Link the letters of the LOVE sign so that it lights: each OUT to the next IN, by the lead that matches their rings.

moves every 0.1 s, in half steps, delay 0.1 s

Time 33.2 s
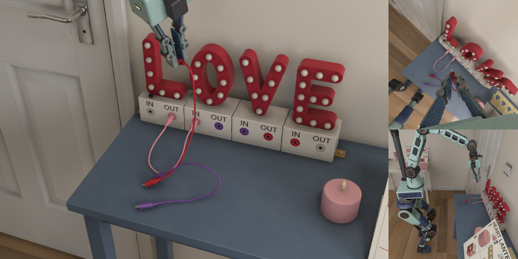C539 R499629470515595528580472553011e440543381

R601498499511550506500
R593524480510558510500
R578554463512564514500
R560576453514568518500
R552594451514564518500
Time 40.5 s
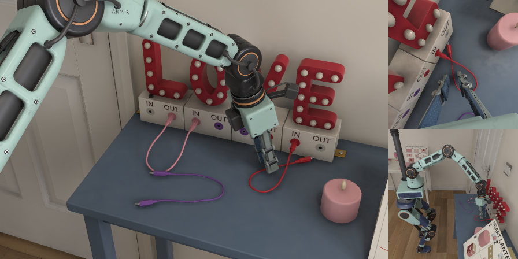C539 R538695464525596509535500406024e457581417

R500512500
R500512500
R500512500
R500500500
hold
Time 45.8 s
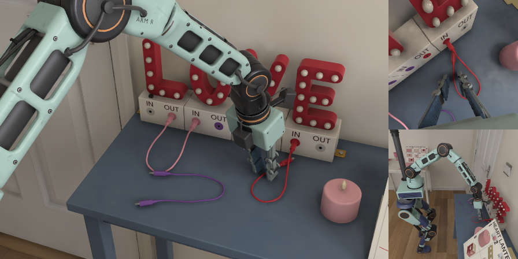C539 R535696460518596520573500432024e466573405

R470500507
R466500509
R461500508
R464500508
R470500507
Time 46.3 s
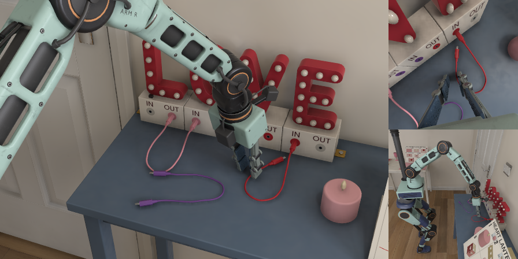C539 R526696462518596520573500432024e461570407

R475500506
R482500504
R488500503
hold
hold
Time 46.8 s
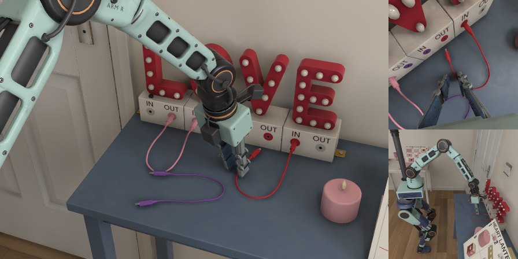C539 R521696463518596520573500432024e458569407

hold
hold
R504498505500500500506
R510496513501498498500
R519496522501496498500
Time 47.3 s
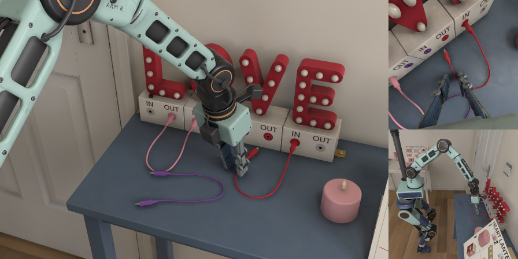C539 R521696464518596520573500432030e459570408

R525498526501494498500
R529500532502494497500
R530500533502494497500
R526500529502496497500
R522502524504496498500
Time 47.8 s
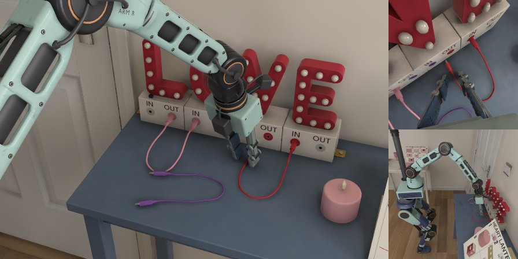C539 R528696471519595523577500436030e463576410

R514504515
R510502507501498498500
hold
R500500500
hold
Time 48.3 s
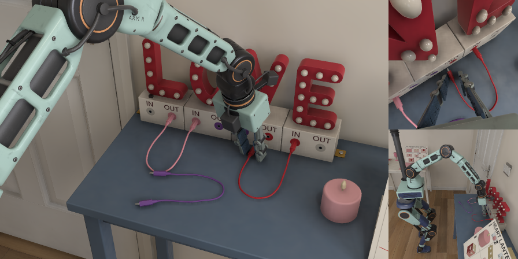C539 R531696474520595524578500437030e464578411

hold
R500500507500478500500
R500500513500460500470e532506481
R504500508500470500500e525506486
R499500504502488501500e509502494
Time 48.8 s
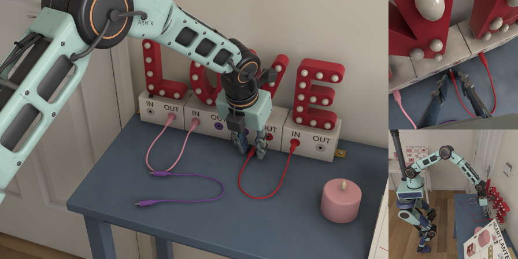C539 R531696476515595527588499453021e468578408

hold
hold
hold
R501498498
R499492494
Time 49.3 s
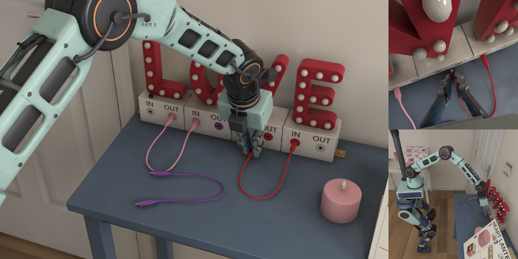C539 R531696476514595528589500454011e469578408

R498484486500498500500
R501476478500494500500
R506472472500490500500
R515474474500488500500
R520482480499490502500
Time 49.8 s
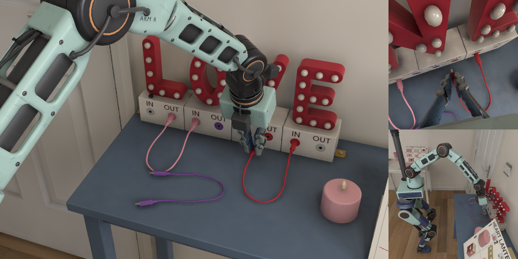C539 R532690470513595529592500460011e470573402

R523492490499492502500
R518502496
hold
hold
hold
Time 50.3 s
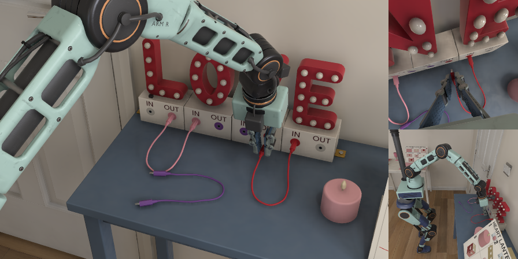C539 R536689469511595529593500463011e473574401

hold
R502500501
R504500508
R506498515500500497500
R507498520
R508500523500500500500
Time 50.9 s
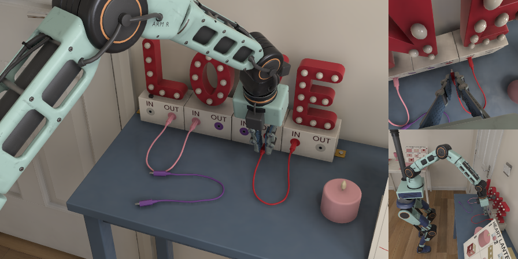C539 R537689471512595529593499463011e472576403

R510502520
R508500516
R506500515
R508498519
R509496522
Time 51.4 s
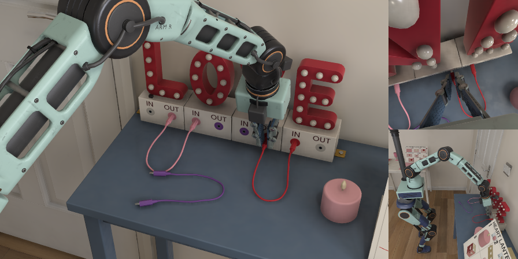C539 R538689475511595528593500463011e474580405

R511494526
R511494526
R509494522
R509494522505500496500
R509494522
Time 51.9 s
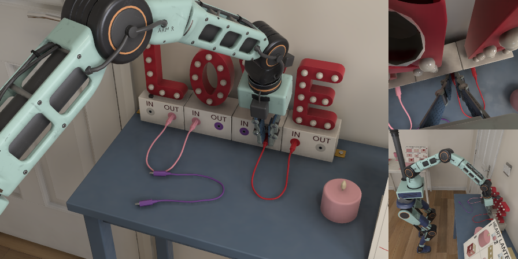C539 R539689477510596527593500463011e474582406

hold
hold
R504498511
R502500501
R500500497
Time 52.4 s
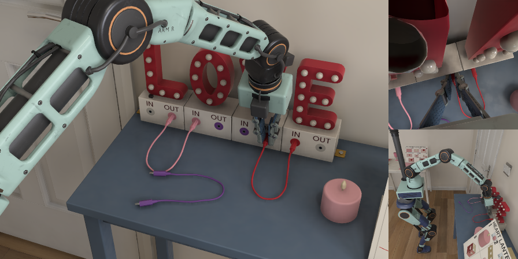C539 R539689477511596527593500463011e474581406

R498500496
R498500496
hold
hold
R500500497
R501500498499500502519
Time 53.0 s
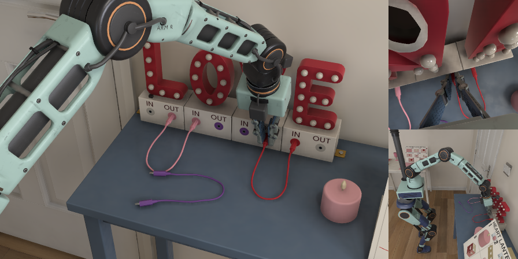C539 R539689477512595529593500463011e473580405

hold
hold
hold
R499500502
hold
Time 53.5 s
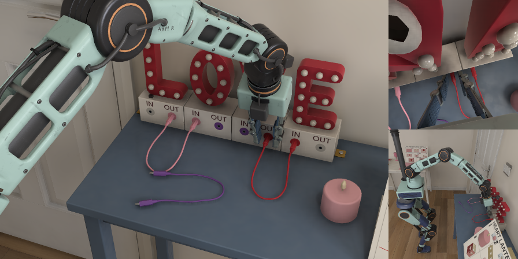C539 R539689477511595529593500463030e474581405

R500498500
R496482495500498497500
R491464486500496497500
R480450477498486493500
R468448469495476486500
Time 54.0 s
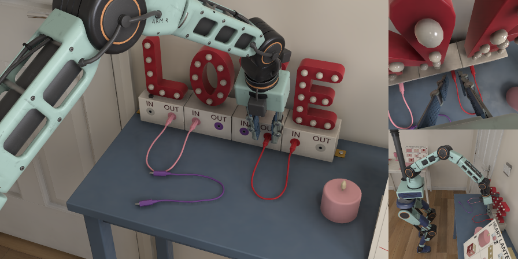C539 R537683474513595529595497468030e471574402

R449458464492460481500
R436476462486446475500
R430490460484436471500
R424498458483432472500
R424502458484430475500
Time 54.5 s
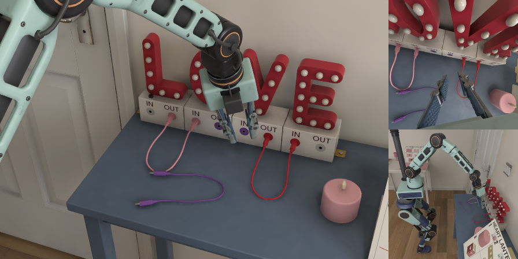C539 R520676463521594527595473519030e458557393

R423506460483428480500
R426508459482428481500
R426508459481428486500
R426510459480428493500
R427510460478430499500
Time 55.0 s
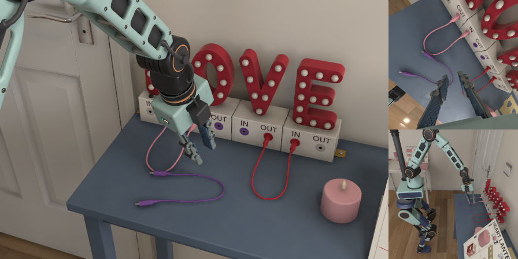C539 R500678453518595525555469577030e453549384

R429512462476430509500
R434514465474432518500
R442516467474438528500
R446520469476442535500e560536507
R455528476481452536500
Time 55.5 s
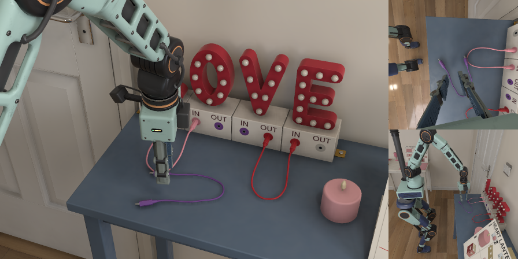C539 R482682443490599507502493600030e463552380

R464538481484462531500
R478542489489478522500
R488540493495488514500
R494526498
R498510499
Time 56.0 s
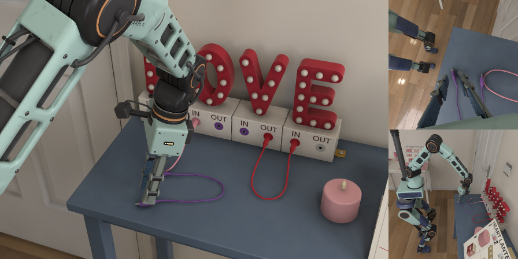C539 R477692440473596495482500598030e474563385

hold
hold
hold
R500504500
R499510502
R497512500500498497500
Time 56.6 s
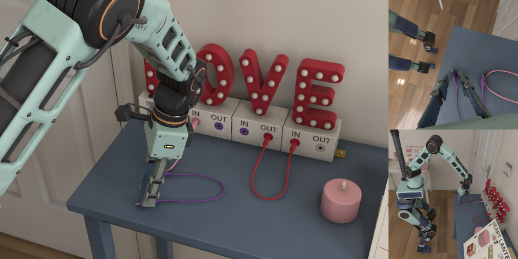C539 R477693440473596495482500598030e474563386

R497512500
R498510499
R501512498
R502512501
R500512500
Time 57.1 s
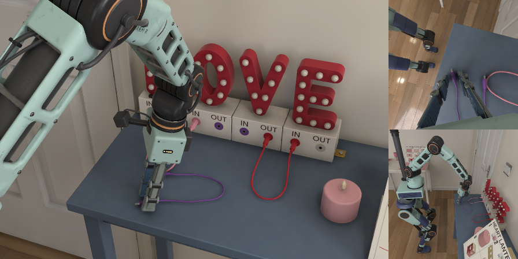C539 R476696440474596495481500598030e475565387

R500510500
R500500500
hold
hold
hold
hold
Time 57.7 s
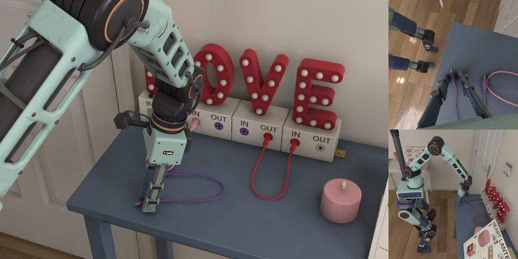C539 R476696440474596495481500598030e475565387

hold
R500500500500500500490
R501500498500500500470
hold
R500500500
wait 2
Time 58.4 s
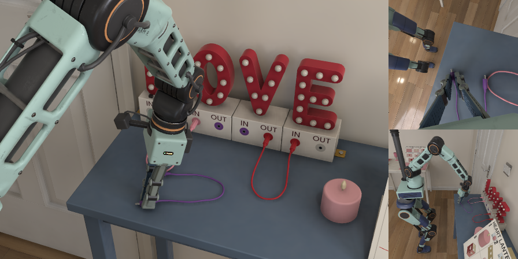C539 R477697440474596495481500598011e475565387

R501498498
R508486496501502498500
R517470490502506497500
R537456480502512494500
R558450469503516490500
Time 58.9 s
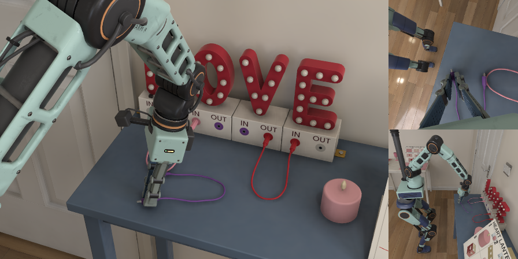C539 R479692439476597497485500599011e473560383

R578448459505524486500
R590448453508530483500
R598448449508532483500
R600450447509536482500
R601450449510542483500
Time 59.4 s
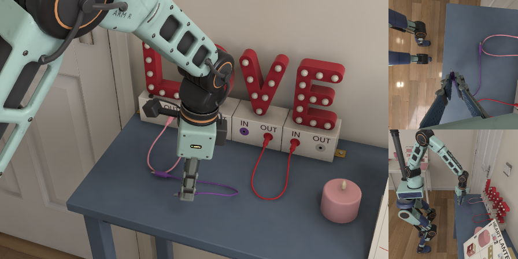C539 R502678426490599507510494599011e467550368

R600450450512546484500
R598448453515554486500
R587446458517562490500
R567444470518568493500
R542448484518572499500
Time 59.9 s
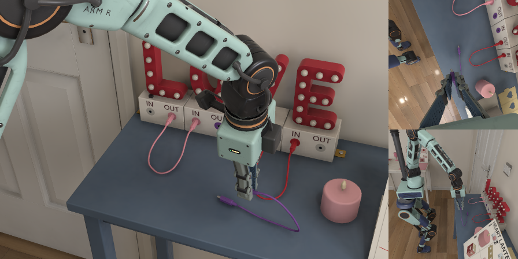C539 R527664414509597521555478580011e460544359

R512454501516572505500
R488456513517572510500
R464458528515572514500
R447462540515570516500
R436474559513568520500
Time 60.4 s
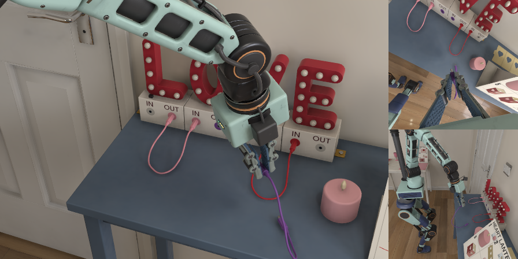C539 R525651417519595526594475524011e447539359

R430488577512564521500
R435510594508554519500
R444528601508542516500
R457548603508532513500
R469558602504522511500
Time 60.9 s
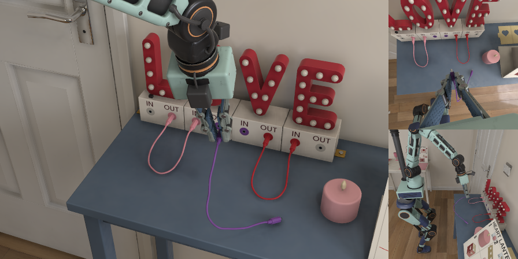C539 R509653440517595525596490473011e446541370

R481570601503514510500
R493578595501510508500
R503584590502506507500
R507586583502502507500
R512582574
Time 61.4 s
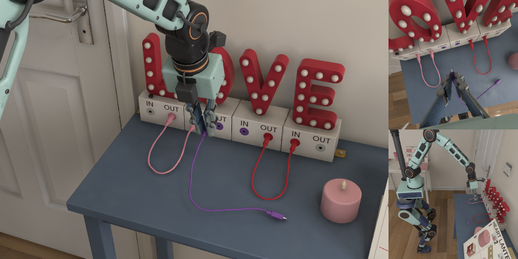C539 R506673466512596524593498463011e458556393

R514572561503500502500
R512558547502500501500
R512542531
R508522516
hold
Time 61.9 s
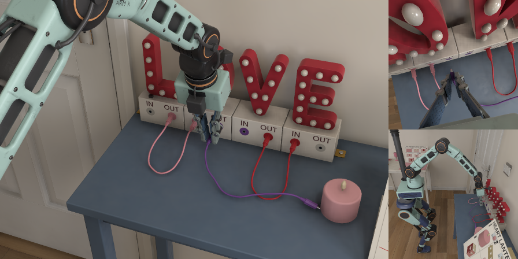C539 R509689479509597524593500463011e464569404

R500500500
hold
hold
hold
hold
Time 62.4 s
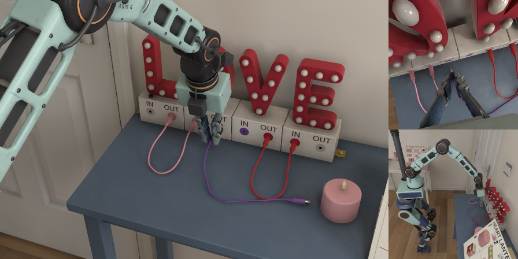C539 R509690479510596525593500463011e464569403

hold
R502498507
R506496515
R508498519
R509500522
R507500520
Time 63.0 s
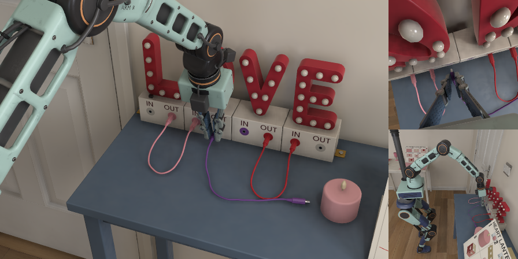C539 R511689483509597524593500463011e465572405

R507500518
R506500515
R508500516
R510498520
R510496523
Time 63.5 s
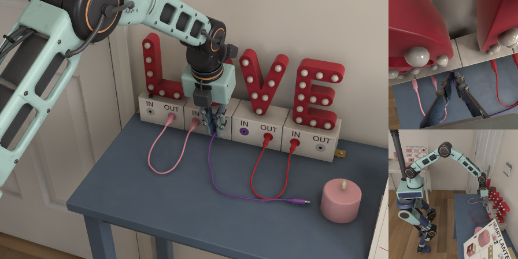C539 R512689486509597523593501463011e465575408

R512494524
R510494523504500498500
R508494519
hold
R508494519
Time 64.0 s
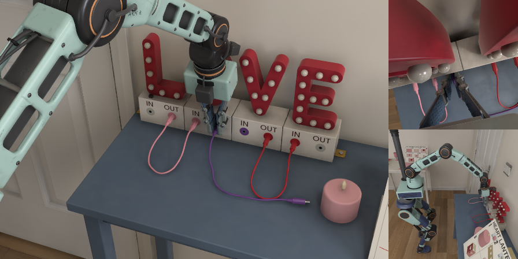C539 R512689487508597522593501464011e466577409

hold
hold
R504496511
R502498501
R500500497
R499500494
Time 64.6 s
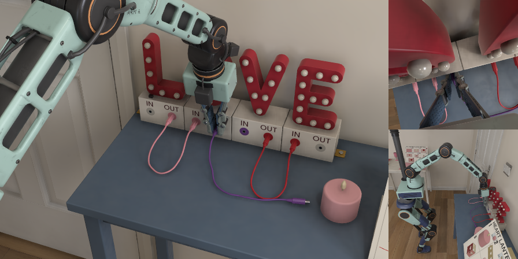C539 R512689487509597524593500464011e465575408

R499500494
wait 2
R500500497
R501500498497500500519
hold
R501500498500500500500
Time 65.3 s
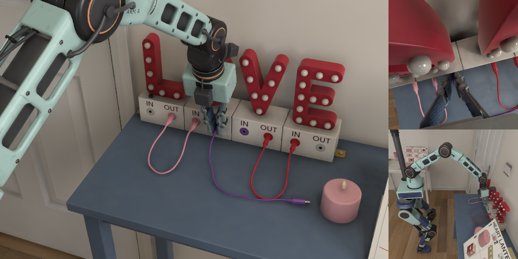C539 R512689487509597524593500464013e465575408

hold
hold
hold
R498498499
R499484494500502500500
R498466489500504500500
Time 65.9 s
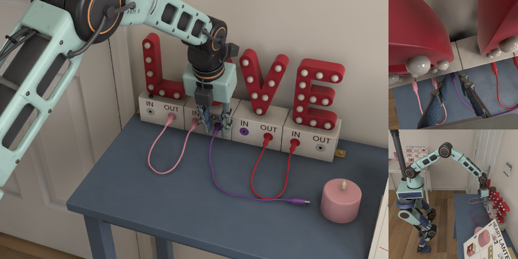C539 R512689487509597524593500463030e465574407

R504450478501508498500
R512446467503516500500
R526458455506530499500
R540474443508544499500
R553490432509556502500
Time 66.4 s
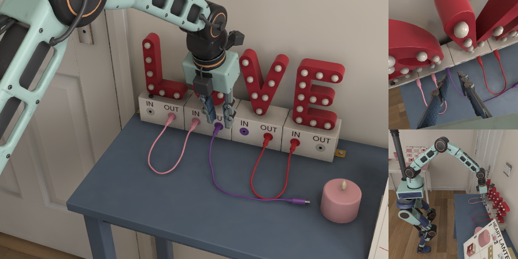C539 R516677478515596526585501448030e460563400

R565500424511564506500
R572508421510568507500
R574512418508572509500
R570514420504570508500
R570516420498570506500
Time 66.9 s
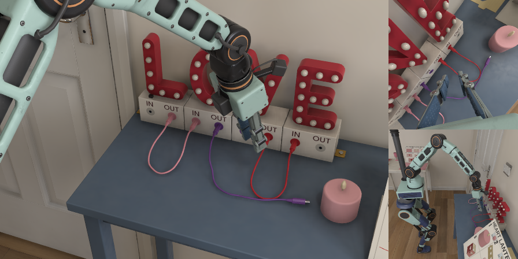C539 R534678457524594522538511408030e461561397

R564518431490564503500
R557524440484558498500
R546534452482546497500
R532544464486534495500
R518546479491520496500
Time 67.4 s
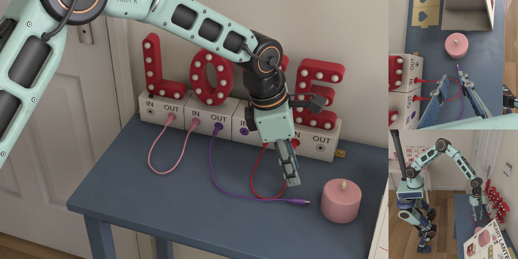C539 R549685441529596498487502401030e462573408

R509540492495508496500
R502524497498502499500
hold
hold
R499500502
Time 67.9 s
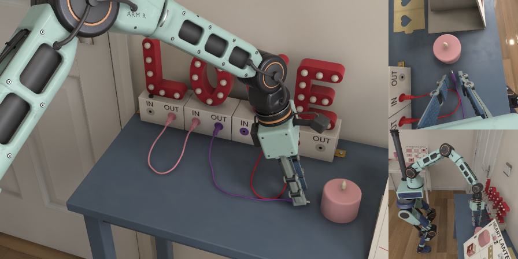C539 R550692438531595493480499402030e463577411

hold
hold
R500504500
R497508500
R497510500500502500500
R497510500
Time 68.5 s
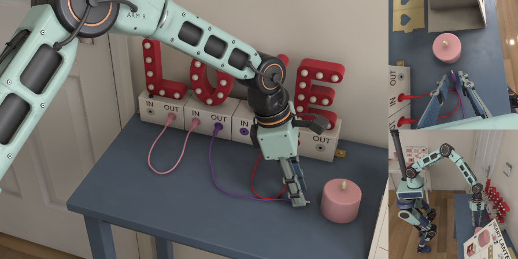C539 R550693439530595493480499402030e463578412

R497510500
R498512499
R500512500
R500512500
R500512500
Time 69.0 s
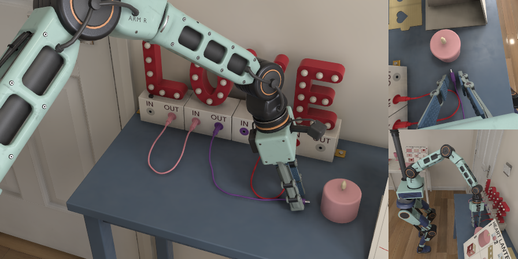C539 R550696439531595493480500402030e463579412

R500500500
hold
hold
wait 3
R500500500500500500470
hold
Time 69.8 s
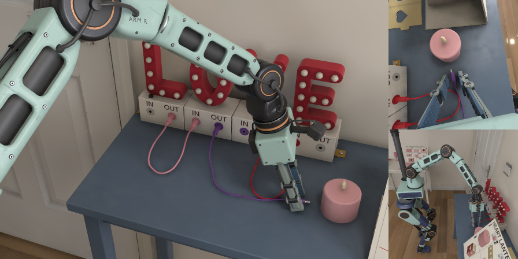C539 R550696439530595493480500402029e463579412

hold
hold
hold
hold
hold
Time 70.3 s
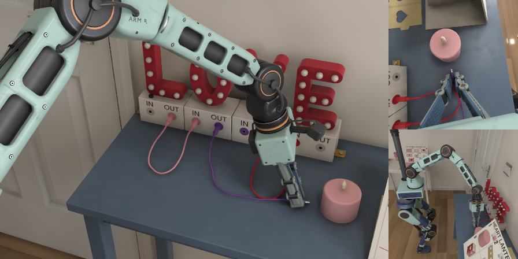C539 R550696439530595493480500402011e463579412

R500488500
R498470499503496500500
R492452501504486501500
R483440502509474502500
R470440510513458502500
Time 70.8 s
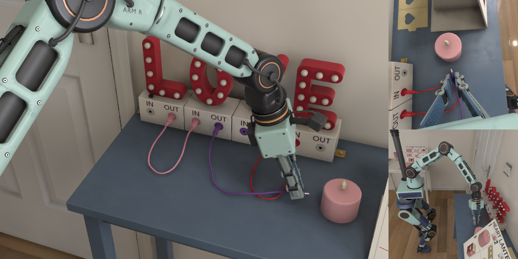C539 R548687439531595500490503401011e462570406

R454448518513446502500
R438458536510436500500
R425472554504432495500
R424488568498430493500
R428504579493428492500
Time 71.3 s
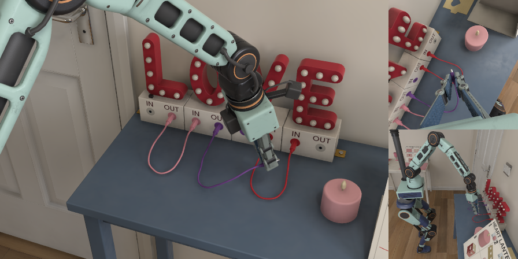C539 R531678450526594522547508412011e460557392

R446516579490430493500
R462524577492432494500
R480528567495438496500
R492532554497446500500
R502534541500462500500
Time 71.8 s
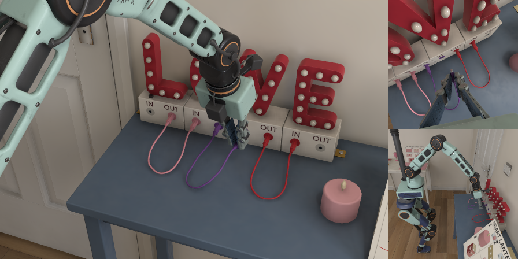C539 R522684469515595528589500454011e468565395

R507534530500480500500
R506524519500492500500
R501512508
hold
hold
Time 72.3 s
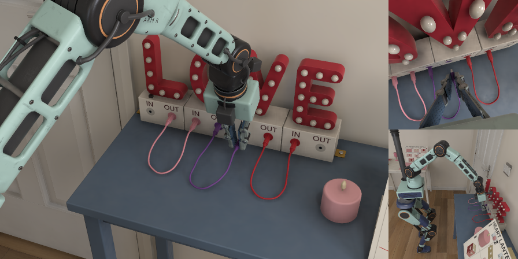C539 R523689474512595529593500463011e472570397

hold
R502500507
R505500514500498500500
R507500518
R509500522
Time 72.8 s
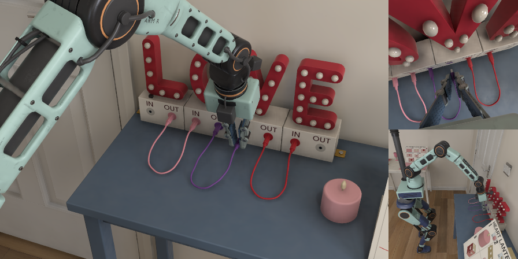C539 R524689476511595529593500464011e472572399

R507500520
R507500518
R508498516
R507498518
R507498520
